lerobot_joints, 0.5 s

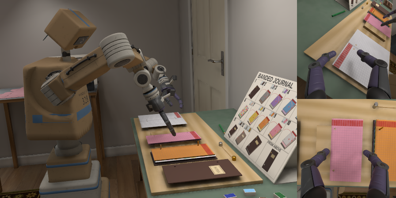R joints 128 32 -115 121 -69 -5 -94, 453 -231 68, 43 0 -90, 1 -100 0, 90, tips 0 -53 146, 0 53 147. L joints 114 36 -127 86 -9 29 -156, 540 115 74, 22 -76 -62, -79 -51 34, 55, tips 0 36 146, 0 -35 146. Torso joints 337. Base. Camera 266 -1430 465, 9 97 -22, 99 -10 -6
{"right_j1.pos": 128.4, "right_j2.pos": 32.4, "right_j3.pos": -115.2, "right_j4.pos": 121.3, "right_j5.pos": -68.5, "right_j6.pos": -4.8, "right_j7.pos": -94.2, "right_grip.pos": 71, "right_thumb_x.pos": 0.0, "right_thumb_y.pos": -53.5, "right_thumb_z.pos": 146.1, "right_index_x.pos": 0.0, "right_index_y.pos": 53.0, "right_index_z.pos": 146.9, "left_j1.pos": 113.6, "left_j2.pos": 35.6, "left_j3.pos": -127.3, "left_j4.pos": 86.1, "left_j5.pos": -9.4, "left_j6.pos": 29.2, "left_j7.pos": -156.1, "left_grip.pos": 43, "left_thumb_x.pos": 0.0, "left_thumb_y.pos": 36.0, "left_thumb_z.pos": 145.8, "left_index_x.pos": 0.0, "left_index_y.pos": -35.5, "left_index_z.pos": 146.1, "t1.pos": 336.8, "forward.pos": 0.0, "left.pos": 0.0, "turn_left.pos": 0.0}

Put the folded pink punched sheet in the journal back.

{"right_j1.pos": 128.3, "right_j2.pos": 32.7, "right_j3.pos": -115.3, "right_j4.pos": 121.4, "right_j5.pos": -68.5, "right_j6.pos": -5.0, "right_j7.pos": -94.4, "right_grip.pos": 71, "right_thumb_x.pos": 0.0, "right_thumb_y.pos": -53.7, "right_thumb_z.pos": 146.3, "right_index_x.pos": 0.0, "right_index_y.pos": 53.1, "right_index_z.pos": 146.9, "left_j1.pos": 113.6, "left_j2.pos": 35.4, "left_j3.pos": -127.2, "left_j4.pos": 86.2, "left_j5.pos": -9.5, "left_j6.pos": 28.8, "left_j7.pos": -155.9, "left_grip.pos": 44, "left_thumb_x.pos": 0.0, "left_thumb_y.pos": 36.8, "left_thumb_z.pos": 145.8, "left_index_x.pos": 0.0, "left_index_y.pos": -35.5, "left_index_z.pos": 146.1, "t1.pos": 336.8, "forward.pos": 0.3, "left.pos": 0.2, "turn_left.pos": 0.0}
